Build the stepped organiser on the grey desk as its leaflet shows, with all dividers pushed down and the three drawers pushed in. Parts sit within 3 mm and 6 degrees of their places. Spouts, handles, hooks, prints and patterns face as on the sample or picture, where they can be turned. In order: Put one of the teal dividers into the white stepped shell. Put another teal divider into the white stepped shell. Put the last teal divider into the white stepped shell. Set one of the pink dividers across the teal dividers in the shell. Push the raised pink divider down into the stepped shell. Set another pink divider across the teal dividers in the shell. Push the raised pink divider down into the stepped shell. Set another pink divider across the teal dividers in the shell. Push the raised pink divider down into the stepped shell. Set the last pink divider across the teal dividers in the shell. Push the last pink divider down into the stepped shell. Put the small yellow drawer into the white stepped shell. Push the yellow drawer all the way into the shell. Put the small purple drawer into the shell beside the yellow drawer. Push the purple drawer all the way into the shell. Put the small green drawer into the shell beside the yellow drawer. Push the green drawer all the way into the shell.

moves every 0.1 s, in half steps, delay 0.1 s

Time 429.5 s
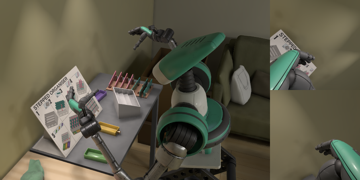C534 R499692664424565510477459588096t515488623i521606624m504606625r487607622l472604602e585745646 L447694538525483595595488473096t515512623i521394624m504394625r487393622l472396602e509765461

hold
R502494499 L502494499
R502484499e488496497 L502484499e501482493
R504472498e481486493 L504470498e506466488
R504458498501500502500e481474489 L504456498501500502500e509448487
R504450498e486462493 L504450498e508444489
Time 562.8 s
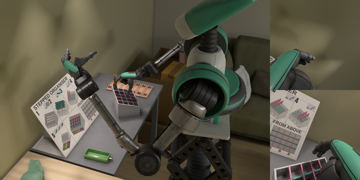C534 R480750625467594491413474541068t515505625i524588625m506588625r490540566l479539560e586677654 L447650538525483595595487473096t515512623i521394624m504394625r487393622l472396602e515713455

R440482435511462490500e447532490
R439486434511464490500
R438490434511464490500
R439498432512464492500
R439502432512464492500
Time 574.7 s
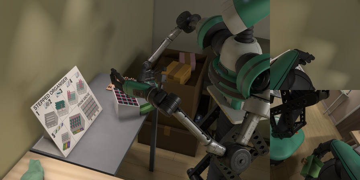C534 R531775630498600499536500407045t515515624i524575625m506575625r490542556l478542551e573669673 L496650505482483597598487516096t515512623i521394624m504394625r487393622l472396602e593713460

R497494504
R498498501499500503500
R496504502498500505500
R498510501496500511500
R497516499494502516500
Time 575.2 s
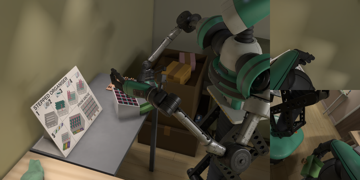C534 R530776630495600497536500407045t514515624i524575625m507575625r490542556l478542551e574668673 L496650505482483597598487516096t515512623i521394624m504394625r487393622l472396602e593713460

R497518493493506519500
R496516491495508518500
R497510493496506511500
R498504496498504505500
Rt503524495r500501500
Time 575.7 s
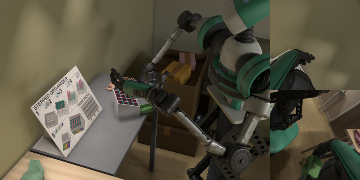C534 R529779628483598494532500405045t514515624i524575625m507575625r490542556l478542551e575668674 L496650505482483597598487516096t515512623i521394624m504394625r487393622l472396602e593713460

hold
hold
R499500498499502503500
R496502495498506505500
R494504492496510506500
R490504489497512508500
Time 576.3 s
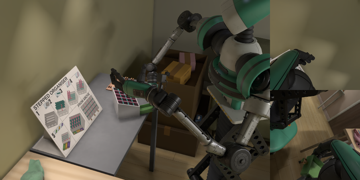C534 R529779628481598494530500405045t514515624i524575625m507575625r490543556l478542551e575668674 L496650505482483597598487516096t515512623i521394624m504394625r487393622l472396602e593713460

R485502487498512505500
R478500486499510503500
R470500488
R464500490
R463500491t504524495i498487497
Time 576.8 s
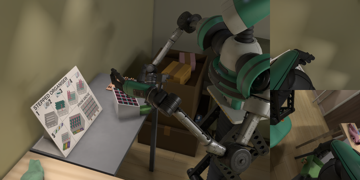C534 R524780625478597494523499403045t515515624i524575625m507575625r490543556l478542551e574670673 L496650505482483597598487516096t515512623i521394624m504394625r487393622l472396602e593713460

R464498490
R469498490
R475498494e485508492
R485500496e488502494
hold
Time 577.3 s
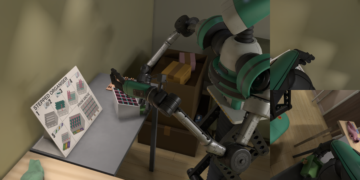C534 R515780623478597494523499403045t515515624i523575625m507575625r490543556l478542551e570674671 L496650505482483597598487516096t515512623i521394624m504394625r487393622l472396602e593713460

hold
hold
hold
hold
R501500502
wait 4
Re510508502
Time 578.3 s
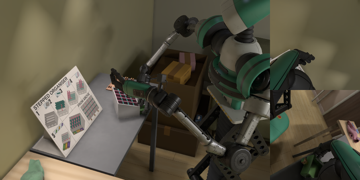C534 R515780623478597494523499403045t515515624i523575625m506575625r490543556l478542551e570674671 L496650505482483597598487516096t515512623i521394624m504394625r487393622l472396602e593713460

R503500501
Re517514503
hold
Re519516502
Re519518502
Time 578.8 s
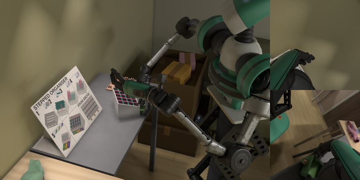C534 R515780623478597494523499403045t515515624i523575625m506575625r490543556l478542551e573676671 L496650505482483597598487516096t515512623i521394624m504394625r487393622l472396602e593713460

R501500502500502500500e521520501
Re520520499
Re521522499
Re525528497
Re527532496
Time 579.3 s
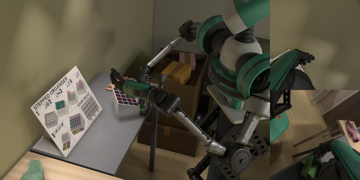C534 R515780623477597494523499403045t515515624i523575625m506575625r490543556l478542551e579683671 L496650505482483597598487516096t515512623i521394624m504394625r487393622l472396602e593713460

Re531534494
Re533540491
Re535544485
R501500502t503520497i499489498m499489497e535548481
Rt501509499i500496499m500495499e530538484
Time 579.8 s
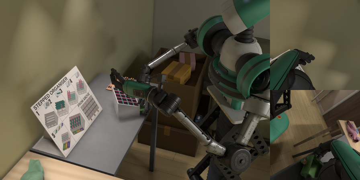C534 R515780623477597494523499403045t515515624i523575625m506575625r490543556l478542551e587693668 L496649505482483597598487516096t515512623i521394624m504394625r487393622l472396602e593713460

R503500501t500499500i500501500m500501500
R503500501i500501500
R503500501t500498500i500501500m500501500e505504497
R504500503t501498500i500502500m500502500
Rt501496500i500505500m500505500
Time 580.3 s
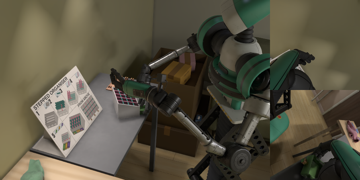C534 R516780623477597494523499403050t514512624i523577625m507578626r490543556l478542551e590696666 L496650505482483597598487516096t515512623i521394624m504394625r487393622l472396602e593713460

R512498503497500504500t501492500i500510500m500511500r500500503l500499501
R522498505495500507500i500510500r500499504l501498505
R545500510490500516500r500498507l501497505
R561500513485500525500t500499500m500502500l501498506
R563500497484500527500r500500503l500500503
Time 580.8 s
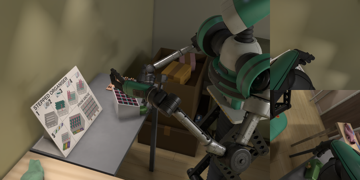C534 R523780624468594487523495403069t515505624i524588625m507589626r490541562l479539556e600694668 L496650505482483597598487516096t515512623i521394624m504394625r487393622l472396602e593713460

R547502473485500525500r500500502l500500503
R521502457489500519500r500500502
R502504457493498512500
R483502468495498507500
R469500482r500499501e476512496
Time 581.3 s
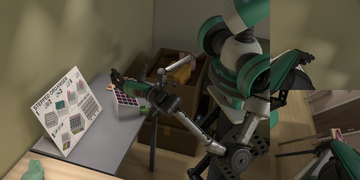C534 R527780616454586479525490404068t515505624i524588625m507589626r490541565l478539559e611698664 L496650505482483597598487516096t515512623i521394624m504394625r487393622l472396602e593713460

R464498489
R460498490
R464500490
R470500492
R479500492
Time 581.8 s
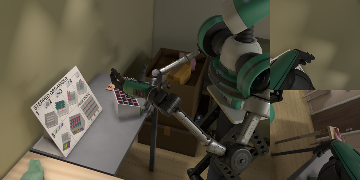C534 R518780613454586479525490404068t515505624i524588625m507589626r490540566l478539559e603701663 L496650505482483597598487516096t515512623i521394624m504394625r487393622l472396602e593713460

R484500494
hold
hold
hold
R497500499
hold
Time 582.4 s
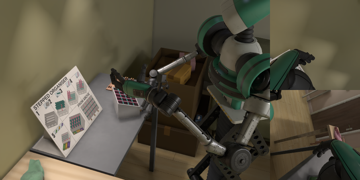C534 R516780613454586479525490404068t515505624i524588625m507589626r490540566l478539559e601702663 L496650505482483597598487516096t515512623i521394624m504394625r487393622l472396602e593713460

R497500499
hold
hold
R500498500
hold
R498500501
R496500500
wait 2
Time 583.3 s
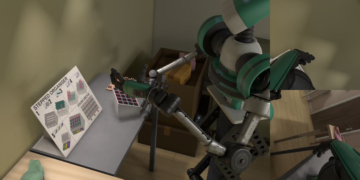C534 R515780613454586479525490404068t516505625i524588625m507589626r490540566l478539559e601702662 L496650505482483597598487516096t515512623i521394624m504394625r487393622l472396602e593713460

hold
R510496502
R522492509t498500500
R533482533
R534470557t499500500
R531460574t501500500
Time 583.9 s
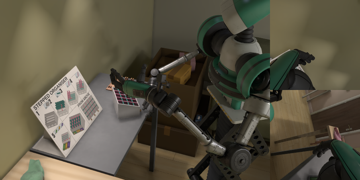C534 R520778617454586479525490404068t514505625i524588625m507589626r490540566l478539559e606698665 L496650505482483597598487516096t515512623i521394624m504394625r487393622l472396602e593713460

R525458575t501500500e532460520
R516464557
R507472534
R502484514
hold
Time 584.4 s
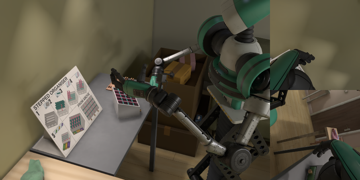C534 R525769630454586478526489404068t515505625i524588625m507589626r490540566l478539559e611692668 L496650505482483597598487516096t515512623i521394624m504394625r487393622l472396602e593713460

hold
hold
hold
hold
hold
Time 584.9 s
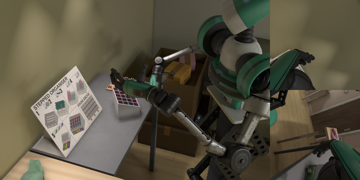C534 R525769630454586478525489404068t515505625i524588625m507589626r490540566l478539559e612692668 L496650505482483597598487516096t515512623i521394624m504394625r487393622l472396602e593713460

hold
hold
hold
hold
hold
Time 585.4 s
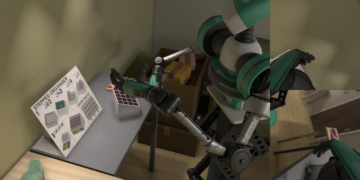C534 R525769630454586478525490404068t515505625i524588625m507589626r490540566l478539559e612692668 L496650505482483597598487516096t515512623i521394624m504394625r487393622l472396602e593713460

done
